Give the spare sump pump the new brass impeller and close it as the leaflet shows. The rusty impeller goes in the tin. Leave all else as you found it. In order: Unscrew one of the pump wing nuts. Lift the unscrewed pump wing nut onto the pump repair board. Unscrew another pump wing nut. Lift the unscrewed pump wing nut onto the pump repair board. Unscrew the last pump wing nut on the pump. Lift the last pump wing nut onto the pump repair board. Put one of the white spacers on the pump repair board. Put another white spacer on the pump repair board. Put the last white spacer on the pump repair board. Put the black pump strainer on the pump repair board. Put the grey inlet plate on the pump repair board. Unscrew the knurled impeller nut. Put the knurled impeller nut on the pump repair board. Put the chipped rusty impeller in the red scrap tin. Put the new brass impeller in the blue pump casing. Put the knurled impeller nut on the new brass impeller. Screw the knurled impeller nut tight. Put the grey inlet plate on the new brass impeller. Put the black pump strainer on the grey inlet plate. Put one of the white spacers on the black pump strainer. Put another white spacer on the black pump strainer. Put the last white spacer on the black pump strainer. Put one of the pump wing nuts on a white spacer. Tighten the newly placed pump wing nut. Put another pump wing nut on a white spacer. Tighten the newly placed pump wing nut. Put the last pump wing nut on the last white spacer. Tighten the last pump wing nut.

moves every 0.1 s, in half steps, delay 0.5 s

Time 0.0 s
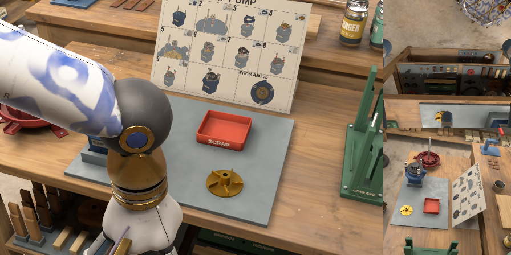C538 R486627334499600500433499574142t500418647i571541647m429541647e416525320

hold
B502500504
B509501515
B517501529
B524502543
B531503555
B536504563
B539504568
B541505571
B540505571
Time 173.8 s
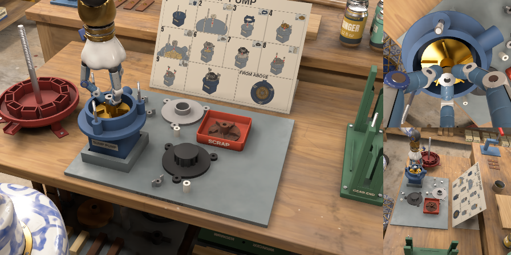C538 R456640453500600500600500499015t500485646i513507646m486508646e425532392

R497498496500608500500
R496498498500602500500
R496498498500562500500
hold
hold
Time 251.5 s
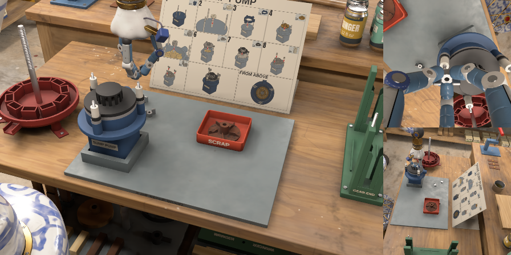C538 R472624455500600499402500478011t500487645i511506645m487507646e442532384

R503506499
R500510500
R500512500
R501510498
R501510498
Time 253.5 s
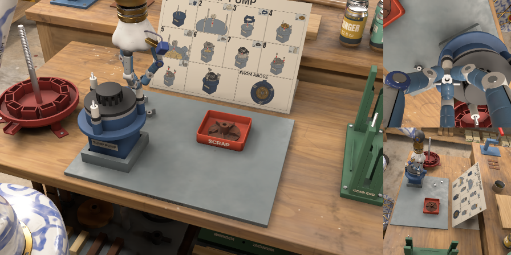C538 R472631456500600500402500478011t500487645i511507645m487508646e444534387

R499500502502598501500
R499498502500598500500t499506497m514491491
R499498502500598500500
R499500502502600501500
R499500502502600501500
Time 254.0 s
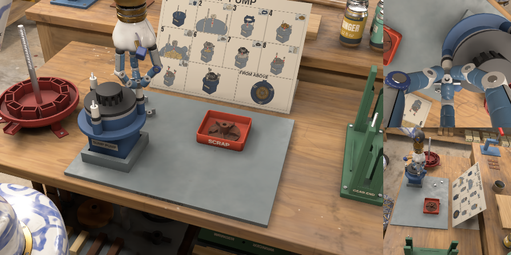C538 R472631456500600500406500535011t500487645i512506645m488508646e442534388

R502498501502598501500
R502498501502598501500
R500500500500598500500
R500500500499592502500
R502498501502556501500
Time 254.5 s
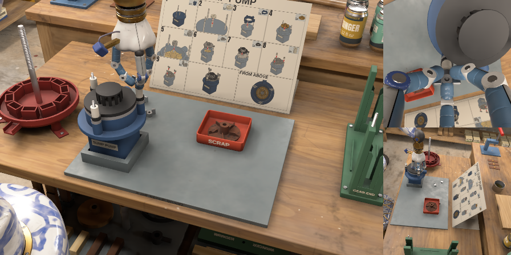C538 R472631456500600500474500597011t500487645i511506645m488507646e438533390

R502498501500518500500t499505498i487500494
R501498498500504500500
hold
hold
R500498500500498500500t500504498i491498496m511494494
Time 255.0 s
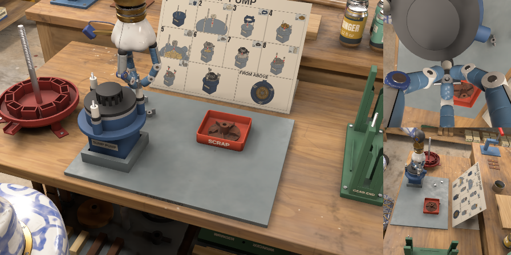C538 R472631456500600500558500582011t500487645i512506645m488507646e435533392

Rt500501499i497500498m504498498
R500496500t500499500i501500500m499500500
R500492500t500499500i501501500m499500500
R501490498t500498500i501501500m499501500
R501492498t500498500i502502500m499501500
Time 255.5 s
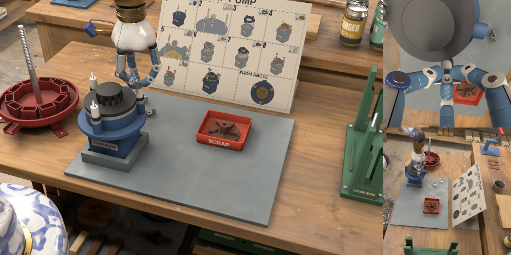C538 R472631456500600500561500579011t500487645i512506645m488507646e435533392

R500494500t500494500i505504500m495503500
R500494504t500488500i510507500m492505500
R498494521t500490501i508506501
R497498539t500495501
R503500545m497501501
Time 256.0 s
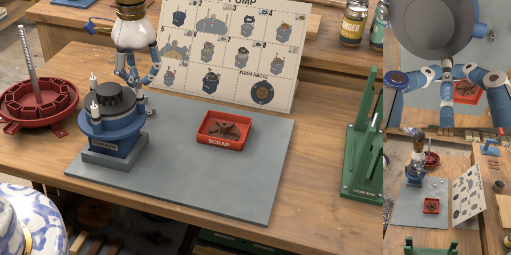C538 R472630456500600500560500580016t500484646i514507646m486508646e435533392

R514500537m498501500
R525500525
R535500512
R536500496
R533500481
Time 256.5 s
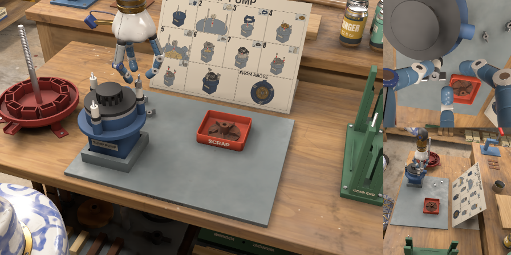C538 R471629462500600500560500580037t500473647i523513646m478513646e435535394

R521500468t500502499
R506500463
R489500465
R475500471
R465500486t500496501
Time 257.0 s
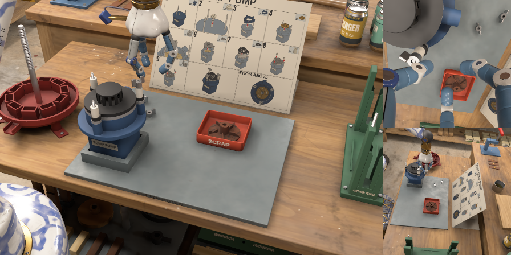C538 R479629466500600500560500580039t500472647i523514646m476514646e439539400

R462500503t500495502
R466500521t500494502
R476500532
R494500537
R510500537
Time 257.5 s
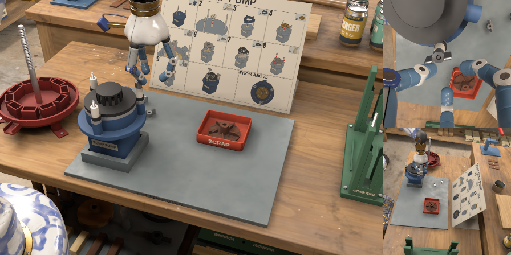C538 R477629458500600500560500580035t500477645i523514646m476514646e438535394

R526500528
R535500514t500504499
R536500496t500506499
R533500481t500507498
R521500468
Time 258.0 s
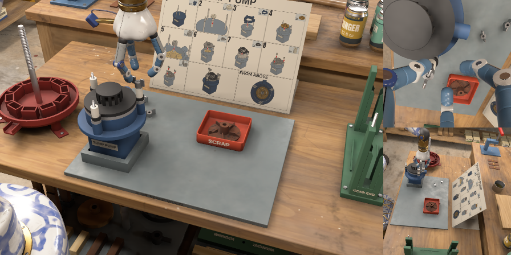C538 R472629464500600500560500580041t500468648i523514646m476514646e436536396

R507500461t500502499
R489500465
R474502472t500498501
R466500487t500496502
R462500503t500494502
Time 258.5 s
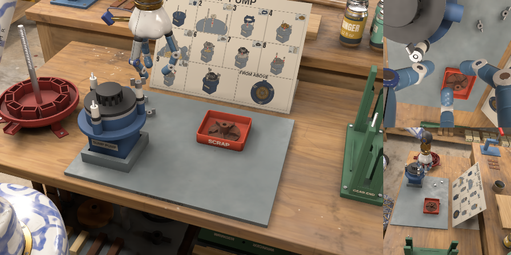C538 R480629464500600500561500580037t500474646i523514646m476514646e440538399

R466500521t500494502
R476500532t500494502
R493500539t500497501
R510500537
R524500527t500502499
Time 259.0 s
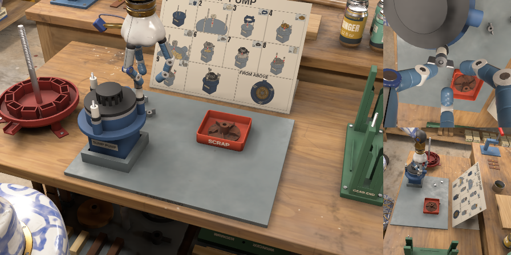C538 R476629458500600500561500580035t500477645i523514646m476514646e437534393

R534500513t500504499
R536500496t500506498
R533500481
R521500468t500506498
R507500461
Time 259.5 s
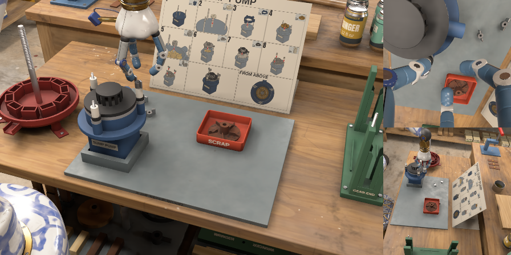C538 R473629466500600500560500580042t500468648i523514646m476514646e437537398

R489500465
R477502472t500498501
R466500487t500496502
R462500503t500494503
R466500521t500493503
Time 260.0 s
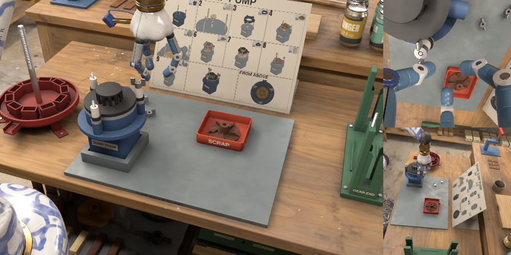C538 R480629462500600500560500580036t500476645i523514646m476514646e440538398

R475500534t500493502
R493500539t500496501
R510500537
R524500527t500502499
R534500513t500505498
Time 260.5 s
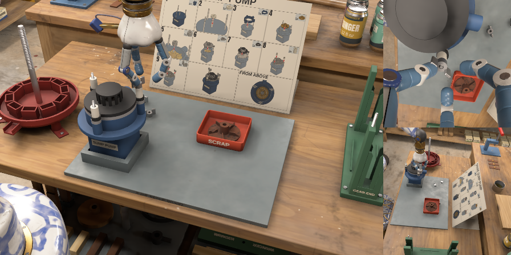C538 R474629458500600500560500580036t500476646i523514646m476514646e436534393

R538500497t500506498
R534502482t500507498
R521500468t500506498
R506500460t500503499
R488500464
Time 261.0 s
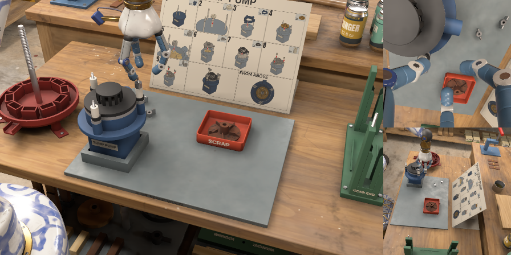C538 R475629466500600500560501580042t500467648i523514646m476514646e438538399

R476500473t500498501
R466500487t500496502
R462502498500498500500t500494503
R470508497500482500500t500492503
R477512492500466500500t500493502
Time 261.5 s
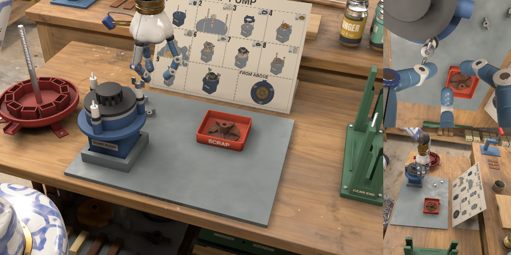C538 R480629460500600500560500580035t500478645i523514646m476514646e439537397

R489508494500474500500t500495501
R497502496t500500499
Rt500502499
hold
Rt500503500i498499500m502499500
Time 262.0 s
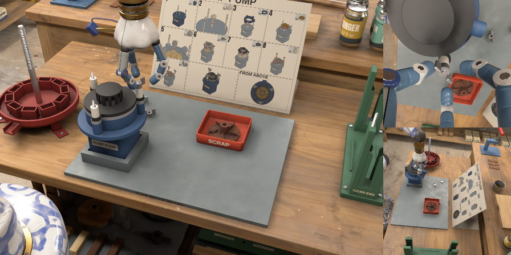C538 R472631457500600500553499585038t500473647i523514646m476514646e436534392

Rt500508500i493496500m507496500
R502500501497502501500t500512500i490494500m510494500
R502500501497504501500t500512500i490494500m510494500
R502498501500508500500t500502499i497498499m502499499
R499498502502514501500t500507497i492495496m508496496
R499500502502526501500t500512495i487493493m512493494
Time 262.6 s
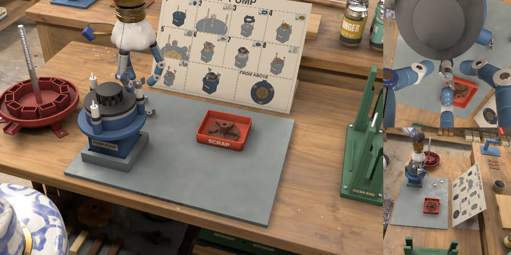C538 R471631456500600501546499589038t500473646i523513646m477514646e435533391

R499500502500560500500
R499498502500592500500t500512495i488493493m512494494
R499500502500606500500
R499500502500610500500
R499500502500608500500
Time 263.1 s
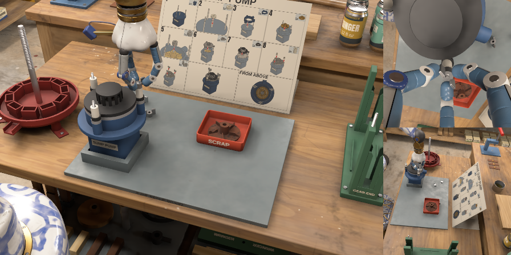C538 R472631456500600500551500586016t500482647i513508646m486508645e435533392

R499500502502608501500
R501500503503610499500
R500500504500602500500
R502500505500564500500
R503500506501524498500
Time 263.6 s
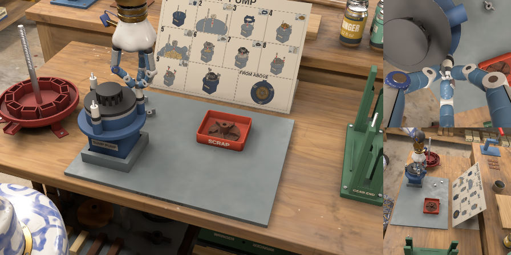C538 R472631456500600499598500521011t500486646i512507645m489506645e433534394

R504500505
hold
R501500503500500500500
hold
hold
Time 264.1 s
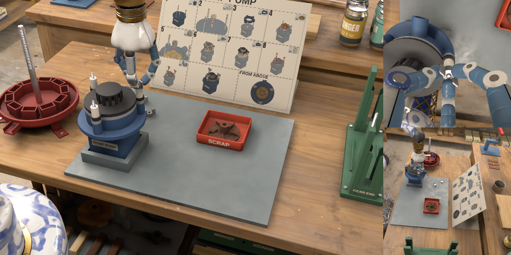C538 R471631456500600499579500439011t500486646i514507646m492507644e429534396

hold
R500500500500500500500
hold
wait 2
R500500500500500500500
Rt500506497i488495495m502498499
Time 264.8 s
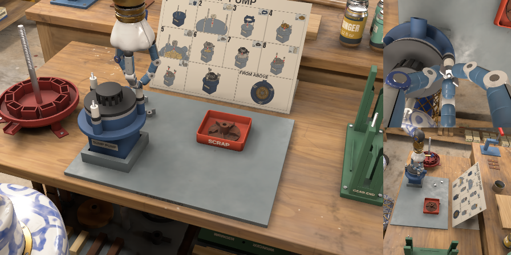C538 R471631456500600499578499438010t500486646i515507646m492507644e429534395

Rt500503498i491497497m499500501
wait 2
R503502504502502501500t500503499i492497497m498501501
R504502505t500497499i498501498m493504502
R506502506t500490500i505505499m487507503
R504500505500502500500t500488501i508506500m485508503
Rt500487502i508506501
Rt500490501i505503501
R502498501t500497500
